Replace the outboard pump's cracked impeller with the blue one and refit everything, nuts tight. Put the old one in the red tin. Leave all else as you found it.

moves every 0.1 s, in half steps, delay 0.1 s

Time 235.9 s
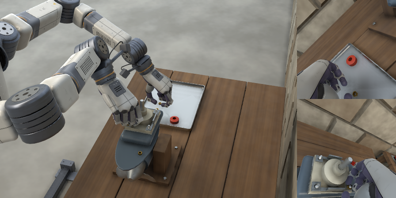C538 R480699479501600501568500426005t518533606i520562608m506543574r490540566l479539559e437636417 L504746555499600499412500547007t518469607i518437608m506456574r490460566l478461560e419675615

R512498471
R527496508502500498500i499501500e510518521
R517502537500486500500e509518519
R491504539498472500500t501503498
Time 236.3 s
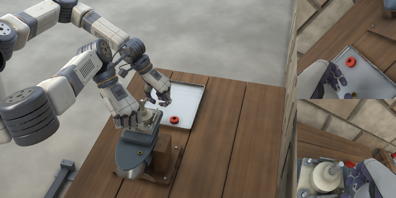C538 R482699476500600500567500426006t517531607i518561608m506543574r490540566l479539559e438639418 L503744553500600500412500547007t518469607i518437608m506456574r490460566l478461560e419675614

R466500504500468500500
R464496469502476498500t503500500
R489500453498488500500
R504500448
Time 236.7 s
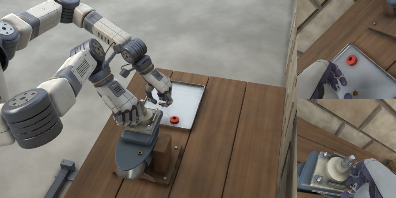C538 R479699479501600501582500442005t517533606i520562608m506543574r490540566l479539559e437638412 L504746556499600499411500547007t518469607i518437608m506456574r490460566l478461560e419675615

R504496468
R503496510t500499501
R506504528
hold
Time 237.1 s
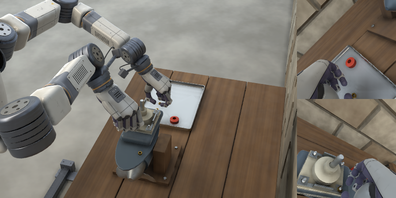C538 R480699475500600500581500442005t518532606i518561608m506543574r490540566l479539559e437638412 L503744553500600500412500547007t518469607i518437608m506456574r490460566l478461560e419675614

hold
L498496496
hold
R502500502
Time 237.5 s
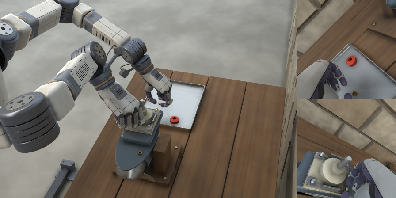C538 R480699476500600500581500441005t518532607i518561608m506543574r490540566l479539559e437638412 L503745554500600500412500547007t518469607i518437608m506456574r490460566l478461560e419675615

hold
hold
R501498516500516500500
R500498528500532500500e514512551
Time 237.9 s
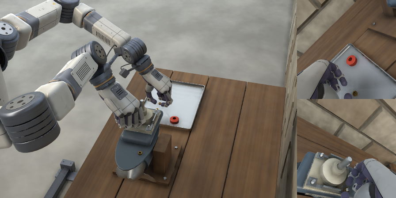C538 R481699477500600500580500440005t518532607i518561608m506543574r490540566l479539559e437638415 L503745554500600500412500547007t518469607i518437608m506456574r490460566l478461560e419675615

R483500509500532500500e502494530
R468500478500522500500e486464495
R481500457500512502500e486472479
R496500448498506502500
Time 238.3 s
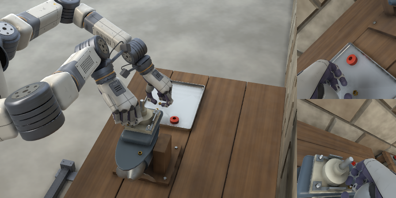C538 R480699480501600501568500427005t518532607i519561607m506543574r490540566l479539559e437636419 L504746555499600499412500547007t518469607i518437608m506456574r490460566l478461560e419675615

R514498467i498503502
R522496494498502500500i498507504e509518515
R510500529502484498500t500501499i499502501
R488504535500470500500t500503498
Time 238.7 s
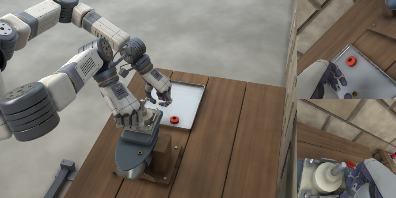C538 R482698476500600500567500426007t517531608i518562608m506543574r490540566l479539559e438637419 L503744553500600500412500547007t518469607i518437608m506456574r490460566l478461560e419675614

R468502504500470500500
R466498468500478500500t502500500
R487500453500488502500
R506500449498498502500i499498499
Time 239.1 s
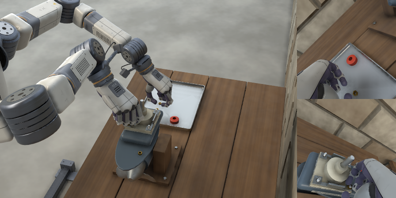C538 R479699479500600501582500442004t517533606i519562608m506543574r490540566l479539559e436636412 L504746556499600499411500547007t518469607i518437608m506456574r490460566l478461560e419675615

R518498473
R525496516502504498500
R515502541500518498500
R495504538500530500500i500501500e513514547
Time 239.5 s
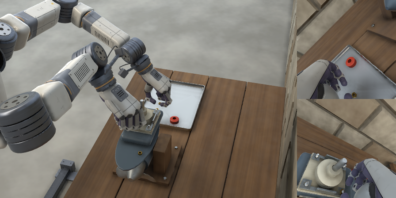C538 R482698476500600500580500440006t517531608i518561607m506543574r490540566l479539559e437637416 L503744553500600500412500547007t518469607i518437608m506456574r490460566l478461560e419675614

R479502514500530500500e510516525
R472500496500522500500i500499500e503506510
R473500484498514500500e494486494
R470500474i499498500e487472485
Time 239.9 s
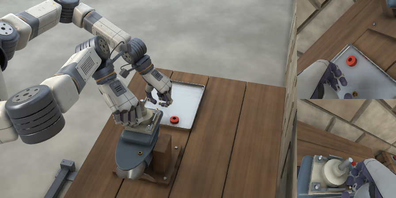C538 R480699480501600500567500426005t517533606i519563608m506543574r490540566l479539559e438637419 L504746555500600500412500547007t518469607i518437608m506456574r490460566l478461560e419675615

R481500461e488478475
R492500450i498497500
R501500462
R511498491i499501500
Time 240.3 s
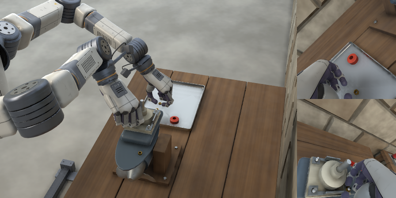C538 R480699474499600499566499425004t518532606i518560608m506543574r490540566l479539559e436635416 L504745555500600499412500547007t518469607i518437608m506456574r490460566l478461560e419675615

R527500518
R528502530500498500500i500501500e509518519
R509502535502484500500
R489502539502470500500t512500500e496490504
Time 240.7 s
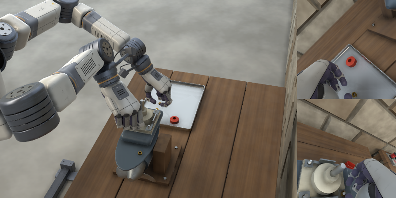C538 R482699476500600499568500426004t509533607i518561608m506543574r490540566l479539559e438637418 L503745554500600500412500547007t518469607i518437608m506456574r490460566l478461560e419675614

R477504516500470500500e491480487
R477498490500476500500
R478498475t499500500
R479500465
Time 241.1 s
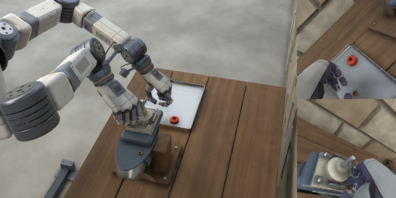C538 R479699480500600500581500442005t519533606i519563608m506543574r490540566l479539559e436634414 L504745555500600500412500547007t518469607i518437608m506456574r490460566l478461560e419675615

R493500454498502500500
R506500449i498498500
R513498459
R515498487i497504502
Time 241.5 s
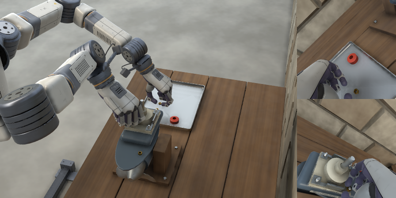C538 R481699475500600499582499442004t517532606i519559607m506543574r490540566l479539559e435634411 L504745555500600499412500547007t518469607i518437608m506456574r490460566l478461560e419675615

R523502518i499502500
R523504536500504500500i500501500
R509502537500516500500t507501499e511512539
R492502533500530500500t509503498e515524543
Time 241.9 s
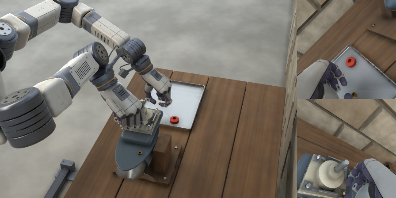C538 R483698477500600500580500440006t513531608i518561608m506543574r490540566l479539559e437636416 L503745554500600500412500547007t518469607i518437608m506456574r490460566l478461560e419675614

R477502512502532500500t504501499e512524523
R474500498502524500500t505500500
R473500486e493484492
R470502474498504502500t499499500e489474487
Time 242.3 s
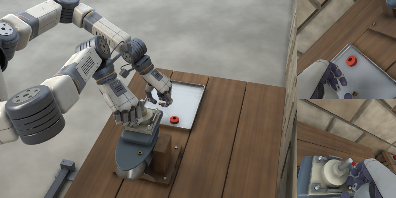C538 R480699480501600501567500426005t519533606i519563608m506543574r490540566l479539559e438637419 L504745555500600500412500547007t518469607i518437608m506456574r490460566l478461560e419675615

R481502461i499497499e490482479
R493500452
R506498472i499497500
R525500506i499500500
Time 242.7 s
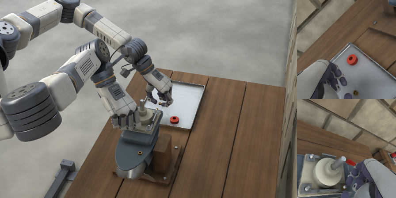C538 R479699473500600500566500425005t518533606i518561607m506543574r490540566l479539559e436635415 L503744554500600500412500547007t518469607i518437608m506456574r490460566l478461560e419675614

R532504526
R524502528500498500500t501500501i500501500e510516523
R504502534500484498500e507514514
R485502541500470500500e496490506
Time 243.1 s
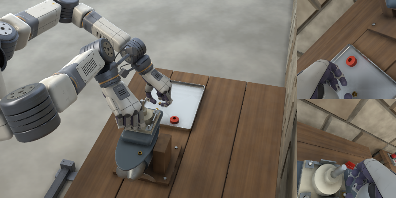C538 R482699475500600500567500426003t508535605i518561608m506543574r490540566l479539559e438637418 L503744554500600500412500547007t518469607i518437608m506456574r490460566l478461560e419675614

R478502530502470500500t511497502e491482491
R478500500498478500500t507498501
R478498473500488500500t501499500
R481500463
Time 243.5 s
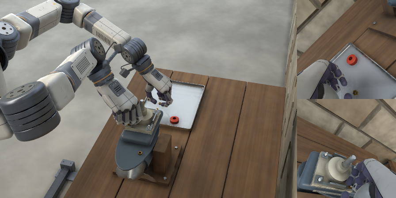C538 R479699480501600500581500441005t519533607i519562608m506543574r490540566l479539559e436634414 L504745555500600499411500547007t518469607i518437608m506456574r490460566l478461560e419675615

R497500454t498500500
R510500449
R513498459498504500500i497503502
R513498491i498503502
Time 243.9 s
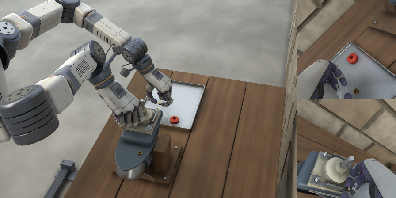C538 R480699474500600499581500442005t518532607i519560607m506543574r490540566l479539559e435635410 L504745555500600499412500547007t518469607i518437608m506456574r490460566l478461560e419675615

R509500517
R496502526
hold
R497500510t505499500
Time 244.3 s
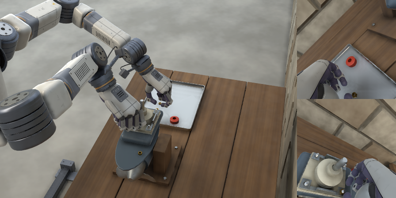C538 R481699476500600500581500442005t516533606i518562608m506543574r490540566l479539559e436635412 L504745554500600500412500547007t518469607i518437608m506456574r490460566l478461560e419675614

Rt501500500
hold
hold
hold
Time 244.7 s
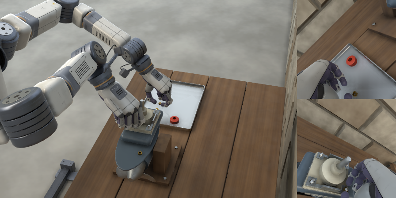C538 R480699476500600500581500442005t518532606i518562608m506543574r490540566l479539559e436635413 L503745554500600500412500547007t518469607i518437608m506456574r490460566l478461560e419675615

R500492500 L500504500500504500500
R500482500 L498506498500510500500
R500472500 L496508498500516500500
R500466496 L496508498500518500500
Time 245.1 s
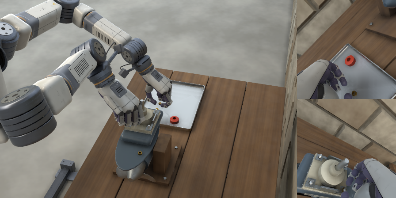C538 R480696477500600500581500442005t518532607i518562608m506543574r490540566l479539559e435633413 L503746554500600500415500553007t518469607i518437608m506456574r490460566l478461560e419675615

R492468478500496500500 L496508498500516500500
R483472455500490500500 L498508498500512500500
R471472434500484500500 L498512496500508500500
R460470419500482500500 L498514496
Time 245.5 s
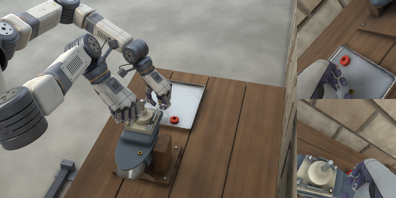C538 R477689468500600500585500447005t518532607i518562608m506543574r490540566l479539559e431630402 L503748554500600500420500561007t518469607i518437608m506456574r490460566l478461560e420676614

R452470413500480500500 L500514500
R450472413500480500500 L500510502
R452474415500480502500
R454474419500480502500 L500502500
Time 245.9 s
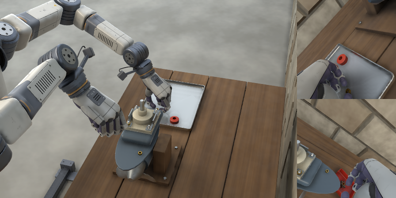C538 R467683449500600500592500461005t518532607i518562608m506543574r490540566l479539559e417629379 L502750554500600500421500561007t518469607i518437608m506456574r490460566l478461560e420677614

R461478433500484500500
R471486452500488500500
R484492475
hold
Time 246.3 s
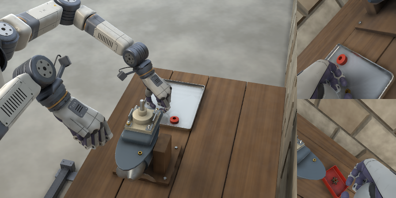C538 R460679437501600500595500470005t518532607i518562608m506543574r490540566l479539559e406632367 L502750554500600500421500561007t518469607i518437608m506456574r490460566l478461560e420677614

hold
hold
Lt500495500i500505500
hold
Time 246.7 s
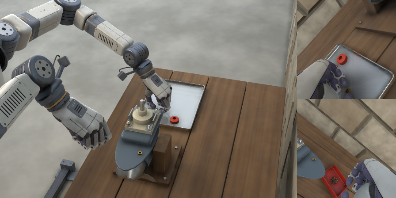C538 R460679438500600500595500469005t518532607i518562608m506543574r490540566l479539559e406632367 L502751554500600500421500561006t518468607i518438608m506456574r490460566l478461560e420677614

Li501505500
Li501505500
Li501505500
Lt500502499i500501499
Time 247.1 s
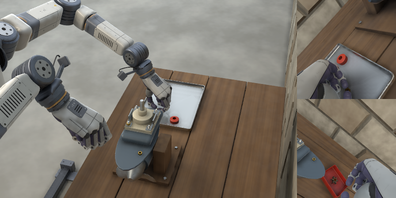C538 R460679438500600500595500469005t518532607i518562608m506543574r490540566l479539559e406632367 L503750554500600500421500561000t518465607i519444609m506456574r490460566l478461560e420677614

Lt500500498i500502498m500500499r500500499
Lt500498497i500503497m500500497r500500497l501500497
Lt500495498i500505498
Lm500500497r500500497
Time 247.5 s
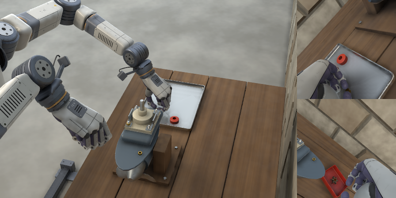C538 R460679438500600500595500469005t518532607i518562608m506543574r490540566l479539559e406632367 L502751554500600500421500561000t518465606i519445607m506456572r490460564l479461558e420677614

Li501505498m500500497r500500497l501500497
Lt501497499i501503499m500500497
Lt500498499m500500497r500500497
L500500500m500500497r499499498l500499499
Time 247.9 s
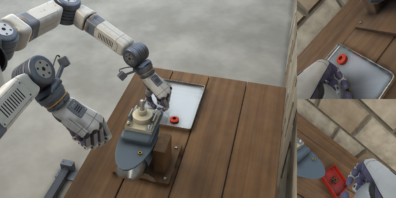C538 R460679438500600500595500469005t518532607i518562608m506543574r490540566l479539559e406632367 L502750554500600500421500561000t518465606i519445608m506456568r491460561l479461555e420677614

L500494500m500500499
L500486500
L500474500
L500462498
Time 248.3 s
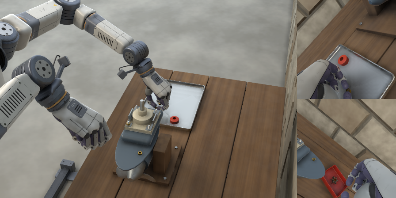C538 R460679438500600500595500469005t518532607i518562608m506543574r490540566l479539559e406632367 L502748554500600500421500561000t518466606i519445608m506456567r490459560l479460554e420676614

L497448492
L495438486
L493422480
L492408476500502500500
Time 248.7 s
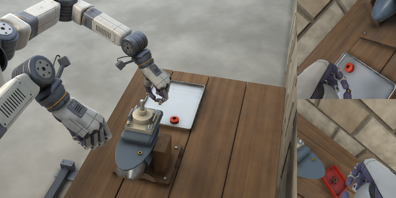C538 R460679438500600500595500469005t518532607i518562608m506543574r490540566l479539559e406632367 L501734551500600500421500561000t518466606i519445608m506456567r490459560l479460554e418673615

L492400472
L494400466500502500500
L497406454500502500500
L502414440500502502500e544488477
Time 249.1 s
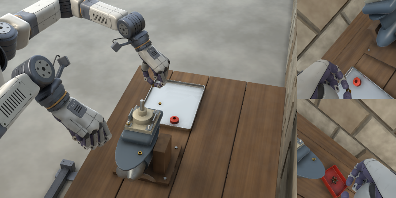C538 R460679438500600500595500469005t518532607i518562608m506543574r490540566l479539559e406632367 L500712543501600500421500562000t518466606i519445608m506456567r490459560l479460554e421670614

L509430423500502502500
L514444411500502500500
L515454407500502500500
L515456405500502500500
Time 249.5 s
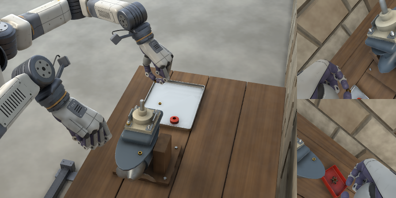C538 R460679438500600500595500469005t518532607i518562608m506543574r490540566l479539559e406631367 L503699525500600500422500563000t518466606i519445608m506456567r490459560l479460554e436669605

L513458401500502500500
L507464399500502500500e565480431
Re496494502 L497478400
L487492405500502498500
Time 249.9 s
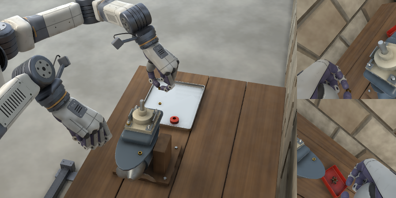C538 R460679438500600500595500469005t518532607i518562608m506543574r490540566l479539559e406631367 L505691503500600500423499564000t517466606i519445608m506456567r490459560l479460554e450666590

L482500419
L484506441
L490512467
L497518490
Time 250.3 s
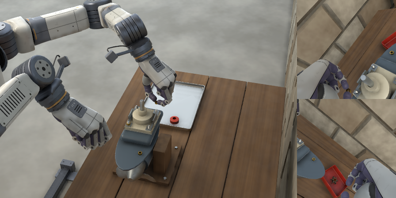C538 R460679438500600500595500469005t518532607i518562608m506543574r490540566l479539559e406631367 L502692490500600500424500565000t517466606i519445608m506456567r490459560l479460554e455665582

L500516500
L500512502
hold
hold
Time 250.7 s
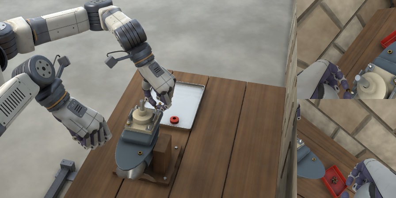C538 R460679438500600500595500469005t518532607i518562608m506543574r490540566l479539559e406631367 L502695490500600500424500565000t517466606i519445608m506456567r490459560l479460554e455667581

hold
L500502502
L500504502
L500508500
L500508500
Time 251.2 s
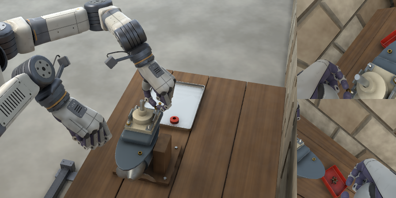C538 R460679438500600500595500469005t518532607i518562608m506543574r490540566l479539559e406631367 L502695490500600500424500565000t517466606i519445608m506456567r490459560l479460554e455667582

L500506500
hold
hold
hold
